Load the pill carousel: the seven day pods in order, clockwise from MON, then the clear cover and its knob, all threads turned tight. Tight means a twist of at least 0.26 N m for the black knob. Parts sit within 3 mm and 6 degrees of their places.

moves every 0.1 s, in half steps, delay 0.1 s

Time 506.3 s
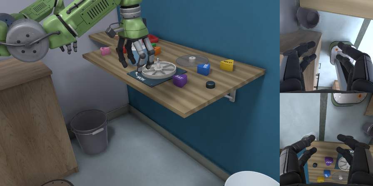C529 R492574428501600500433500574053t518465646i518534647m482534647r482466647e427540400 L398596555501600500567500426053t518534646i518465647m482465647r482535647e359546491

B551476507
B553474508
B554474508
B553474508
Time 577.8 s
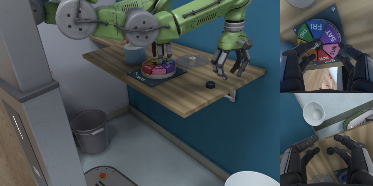C529 R568594440500600500404500472036t519474646i518526646m482526647r482474646e494543421 L514594493496598522519522404057t519537646i518463647m482463647r482536647e440541482

R479510616501458498500 L518488611489500498500
R479510616501454498500 L508494613487500497500
R479508616503450500500 L500494613485500495500
R479508616502448501500 L490496613487500497500
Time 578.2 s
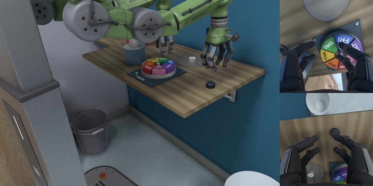C529 R564596466501600499417500444036t519474646i518526646m482526647r482474646e497543429 L518592517497599513519513403057t519537646i518463647m482463647r482536647e445538493

R479510616501450498500 L481496613487500497500
R480510618503452500500 L472498611490500496500
R479508616503454500500 L466498606491500498500
R480508618503460500500 L464498590494500498500
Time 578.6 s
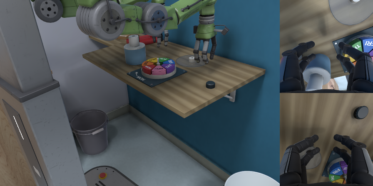C529 R560599492500600499443499418036t519474646i518526646m482526647r482474646e501541442 L515592542499600503519503402057t519537646i518463647m482463647r482536647e446535506

R480510615503468500500 L467496572
R483506602503478500500 L473498546500500500500
R485504585503486500500 L482496527
R490502557 L491498511
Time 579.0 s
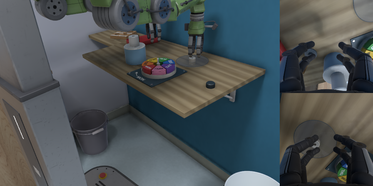C529 R555601517500600499465499406036t519474646i518526646m482526647r482474646e506536458 L509592558500600499519499402057t519537646i518463647m482463647r482536647e445533514

R495502533503498497500
R497500513
hold
hold
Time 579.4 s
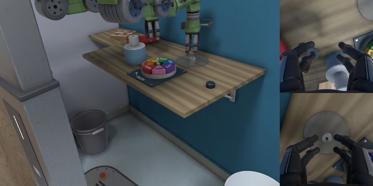C529 R554602527501600500468500405036t519474646i518526646m482526647r482474646e507534464 L508592560500600499519499402057t519537646i518463647m482463647r482536647e445533515

L498498499
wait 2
R500498497
L500498497
R500498497
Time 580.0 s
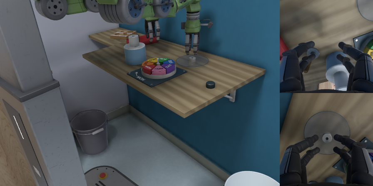C529 R554602527501600500468500405036t519474646i518526646m482526647r482474646e507534464 L508592560500600500519500402057t518537646i518463647m482463647r482536647e445533515

hold
hold
hold
R497508497499500502500
R498518496t500502500i500498500m500497500r500502500e506494505
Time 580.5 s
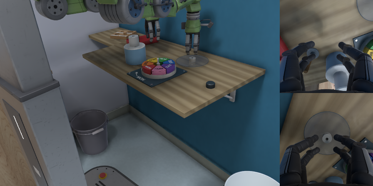C529 R554602527501600500468500405036t519474646i518526646m482526647r482474646e508534464 L508592560500600500519500402057t519537646i518463647m482463647r482536647e445533515

R498532496t500505500i500496500m500495500r500504500
R497540497m500495500
R497532497t500504500i500496500m500495500r500504500
R498516499t500504500i500496500m500496500r500504500
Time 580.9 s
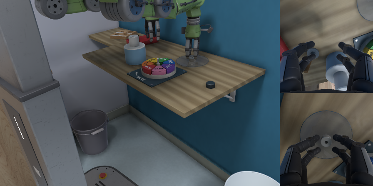C529 R554609526500600499468499405029t519478646i518523646m482522647r482477646e508535465 L508592560500600500519500402057t519537646i518463647m482463647r482536647e445533515

R497508497i500496500r500504500
Rt500503499i500495499m500494498r500505499
Rt500501500i500499500m500499500r500501500
Rt500502499i500497499m500496499r500503499
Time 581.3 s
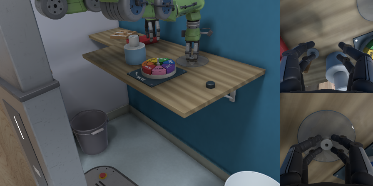C529 R554612526500600500468500405021t519482646i518519646m482518646r482482646e508536465 L508592560500600500519500402057t519537646i518463647m482463647r482536647e445533515

Rt500506498i500492497m500492497r500508497
Rt500503501i500497501m500497501r500503501
Rt500502501m500498501
Rt500499501i500500501m500500501r500500501
Rt500504497i500492496m500491495r500508496
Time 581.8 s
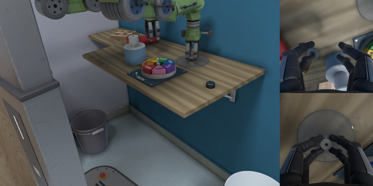C529 R554612526500600500468500405013t519486646i518515646m482513646r482485646e508536465 L508592560500600500519500402057t519537646i518463647m482463647r482536647e445533515

Rt500510495i500485493m500484492r500515493
Ri500485493m500484492r500515493
Rt500509496i500488495m500488495
Rr500512495
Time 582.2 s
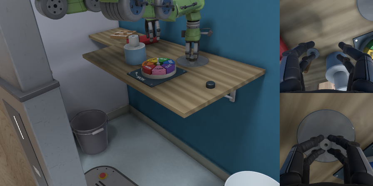C529 R554612526500600500468500405007t519488645i518511644m482509644r482489644e508536465 L508592560500600500519500402057t519537646i518463647m482463647r482536647e445533515

hold
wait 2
R498486499
R495472496
R484454488
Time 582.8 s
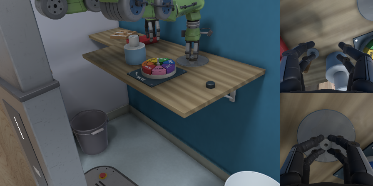C529 R554611526500600500468500405007t519488644i518511644m482509644r482489644e508536465 L508592560500600500519500402057t519537646i518463647m482463647r482536647e445533515

R467444480 L497498497
R445444468
R428450458
R417458452
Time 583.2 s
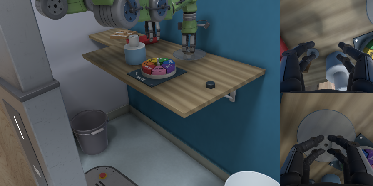C529 R548600522500600500468500405007t519488644i518511644m482509644r482489644e502537459 L508592560500600499519500402057t519537646i518463647m482463647r482536647e445533515

R416464451
R414470452
R414472452t499509496m500488494r500511495
R417474452499500502500
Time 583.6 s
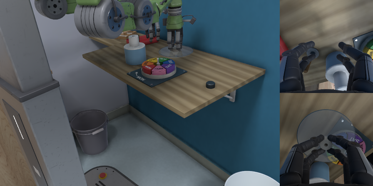C529 R530592512501600501468501405007t519488644i518511644m482509644r482489644e489539446 L508592560500600500519500402057t519537646i518463647m482463647r482536647e445533515

R420478455
R435490462e470512461 Le502498501
R453502472
R473514485
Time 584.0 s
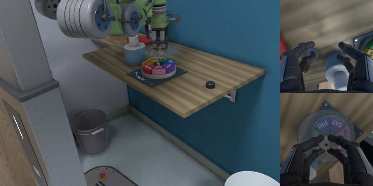C529 R513588503501600501468501405007t519488644i518511644m482509644r482489644e480541434 L508592560500600500519500402057t519537646i518463647m482463647r482536647e445533515

R491520495
R498516499
Ri501490496r501511496
R498498499
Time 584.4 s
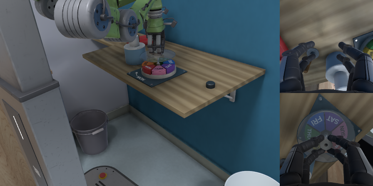C529 R510591501500600500468500405007t519488644i518511644m482509644r482489644e479543432 L508592560500600500519500402057t519537646i518463647m482463647r482536647e445533515

hold
hold
R498504499
R500508497
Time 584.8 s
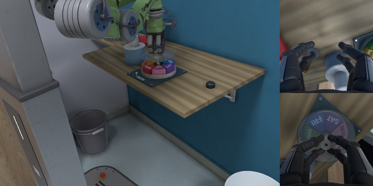C529 R510591501500600500468500405007t519488644i518511644m482509644r482489645e479543432 L508592560500600500519500402057t519537646i518463647m482463647r482536647e445533515

R500510497
R498510499
R498508499
R498510499
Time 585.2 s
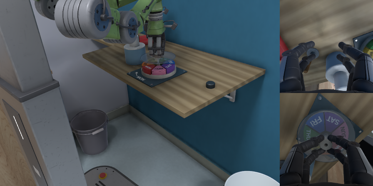C529 R510594501500600500468500405007t519488644i518511644m482509644r482489645e479545432 L508592560500600500519500402057t519537646i518463647m482463647r482536647e445533515

R497510497
R498510499
R498510499
R498510499
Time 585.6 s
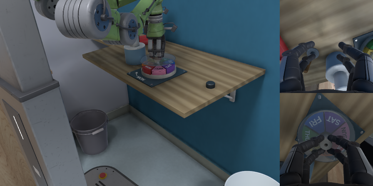C529 R510596501500600500468500405007t519488644i518511644m482509644r482489645e478546431 L508592560500600500519500402057t519537646i518463647m482463647r482536647e445533515

R500510497
R500508497t499510495i501491497m501487494r501510496
R498508499
R498508499
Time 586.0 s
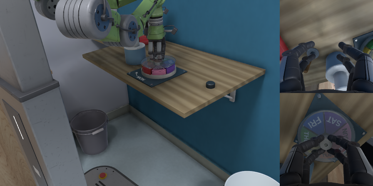C529 R510599501500600500468500405007t519488644i518511644m482509644r482489645e478547431 L508592560500600500519500402057t519537646i518463647m482463647r482536647e445533515

Ri501490496m501487494r501510496
hold
hold
Rt499505498i501494498m501492497r501506498
Rt500501500i500499500m500499500r500501500
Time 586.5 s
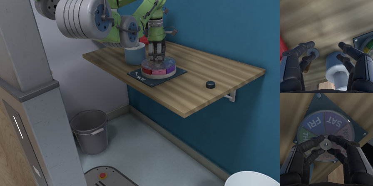C529 R510600501500600500468500405007t519489644i518512645m482509644r482489645e478548431 L508592560500600500519500402057t519537646i518463647m482463647r482536647e445533515

Rt500499500i500501500m500501500r500499500
Rt500499500i500501500r500499500
Rt500498499i500502499m500501499r500498499
Ri500502500r500498500
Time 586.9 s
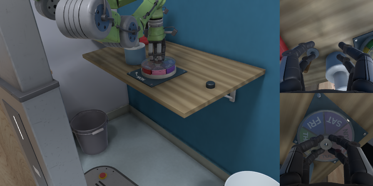C529 R510600501500600500468500405010t519487645i518513645m482511645r482487645e478548431 L508592560500600500519500402057t519537646i518463647m482463647r482536647e445533515

hold
Ri500501500m500501500r500499500
hold
hold
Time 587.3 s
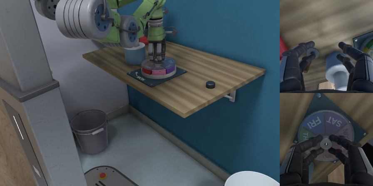C529 R510600501500600500468500405014t519485644i518515645m482512644r482486645e478548431 L508592560500600500519500402057t519537646i518463647m482463647r482536647e445533515

Rt499494501i500506501m500508501r500494501
Rt499488502i500509501m500514501r500490501
Ri500509501m500513501r500490501
Rt500494502i500507501m500508502r500493501
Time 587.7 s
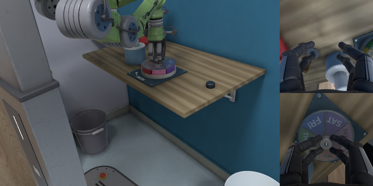C529 R510600501500600500468500405023t518480645i518519646m482518645r482481645e478548431 L508592560500600500519500402057t519537646i518463647m482463647r482536647e445533515

Rm500503501
hold
Rr500499500
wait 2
R498488499
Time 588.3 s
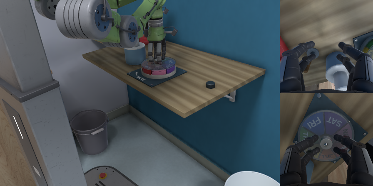C529 R510600501500600500468500405036t518474647i518526646m482526646r482474646e478548431 L508592560500600500519500402057t519537646i518463647m482463647r482536647e445533515

R501476498
R518476492
R540482482
R565492471
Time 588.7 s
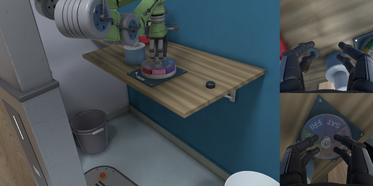C529 R513596500500600500468500405036t518474647i518526646m482526646r482474646e479546431 L508592560500600500519500402057t519537646i518463647m482463647r482536647e445533515

R584502461
R593510448500500500500
R595512437
R590514427
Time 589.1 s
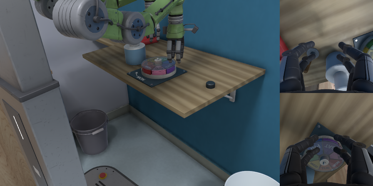C529 R532597490499600500468500405036t518474647i518526646m482526646r482474646e483545431 L508592560500600500519500402057t519537646i518463647m482463647r482536647e445533515

R582514420t500498500i500503500m500502500r500497500
R574516411
R564514408i500502500
R551512414r500499500
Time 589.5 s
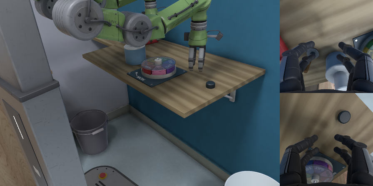C529 R550600472499600501468500405040t518472647i518528647m482528646r482472646e488545427 L508592560500600500519500402057t519537646i518463647m482463647r482536647e445533515

R537510426
R523506449
R512502468
R505500485
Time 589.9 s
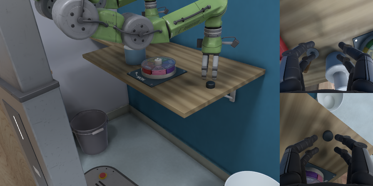C529 R558602458499600501468500405040t518472647i518528647m482528646r482471646e489546424 L508592560500600500519500402057t519537646i518463647m482463647r482536647e445533515

hold
hold
hold
hold
